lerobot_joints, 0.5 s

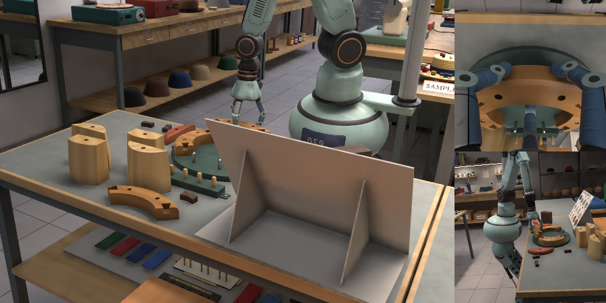R joints 47 17 143 33 14 -139, 204 -220 75, 7 -1 -100, 49 87 2, 58, tips 0 -36 146, 31 21 146, -33 19 149. Torso joints 290. Base. Camera 1464 437 591, -80 -45 -39, -50 87 2
{"j1.pos": 46.6, "j2.pos": 17.3, "j3.pos": 143.2, "j4.pos": 32.9, "j5.pos": 13.8, "j6.pos": -138.7, "grip.pos": 41, "thumb_x.pos": 0.0, "thumb_y.pos": -35.7, "thumb_z.pos": 146.1, "index_x.pos": 31.3, "index_y.pos": 20.7, "index_z.pos": 146.0, "middle_x.pos": -33.3, "middle_y.pos": 19.2, "middle_z.pos": 149.5, "t1.pos": 290.1, "forward.pos": 0.0, "left.pos": 0.0, "turn_left.pos": 0.0}

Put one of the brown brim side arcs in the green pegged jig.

{"j1.pos": 46.4, "j2.pos": 19.1, "j3.pos": 143.3, "j4.pos": 38.1, "j5.pos": 12.1, "j6.pos": -143.9, "grip.pos": 31, "thumb_x.pos": 0.0, "thumb_y.pos": -29.3, "thumb_z.pos": 144.9, "index_x.pos": 21.8, "index_y.pos": 19.9, "index_z.pos": 143.8, "middle_x.pos": -17.8, "middle_y.pos": 10.2, "middle_z.pos": 145.5, "t1.pos": 290.1, "forward.pos": 0.0, "left.pos": -0.1, "turn_left.pos": 0.0}
